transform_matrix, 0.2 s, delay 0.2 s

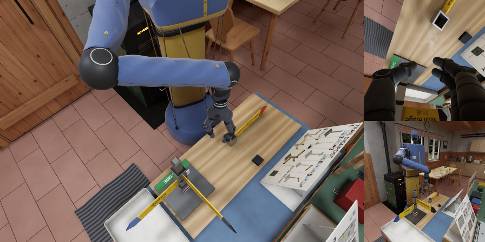R 687 -67 968, 29 -12 -95, 59 80 8, 37, tips 0 -29 177, 15 30 178, -15 30 178. Base. Camera 1137 -294 1922, -52 8 -85, 30 95 -10
matrix: -0.753 0.588 0.294 0.687 0.582 0.804 -0.117 -0.067 -0.306 0.083 -0.948 0.968; gripper: 0.037; thumb: 0.000 -0.029 0.177; index: 0.015 0.030 0.178; middle: -0.015 0.030 0.178
base: 0.000 0.000 0.000

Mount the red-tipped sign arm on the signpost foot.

matrix: -0.589 0.785 0.189 0.656 0.775 0.616 -0.143 0.014 -0.229 0.063 -0.972 0.931; gripper: 0.029; thumb: 0.000 -0.024 0.176; index: 0.015 0.025 0.178; middle: -0.015 0.027 0.178
